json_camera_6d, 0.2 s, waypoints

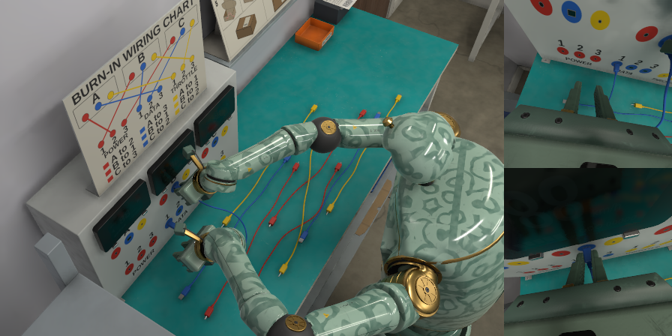R -188 56 1447, -56 17 81, 55 -66 52, 14. L -177 209 1372, -57 18 80, 53 -66 52, 25. Base. Camera 1369, 0 -62 -78
{"right": {"position": [-0.188, 0.056, 1.447], "rotation": [-0.626, -0.731, -0.271, 0.547, -0.659, 0.516], "gripper": 0.014}, "left": {"position": [-0.177, 0.209, 1.372], "rotation": [-0.630, -0.725, -0.279, 0.533, -0.664, 0.525], "gripper": 0.025}, "base": [0.000, 0.000, 0.000]}

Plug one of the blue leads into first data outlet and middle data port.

{"right": {"position": [-0.197, 0.052, 1.452], "rotation": [-0.620, -0.732, -0.283, 0.542, -0.660, 0.520], "gripper": 0.000}, "left": {"position": [-0.179, 0.210, 1.374], "rotation": [-0.631, -0.725, -0.277, 0.533, -0.664, 0.524], "gripper": 0.025}, "base": [0.000, 0.000, 0.000]}
